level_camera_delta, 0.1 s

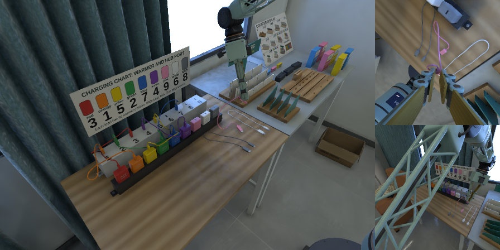R 252 567 840, 22 88 -41, 26 35 90, 12. Camera 744, -1 66 75, 100 2 0

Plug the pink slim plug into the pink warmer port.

R489476509502488516491
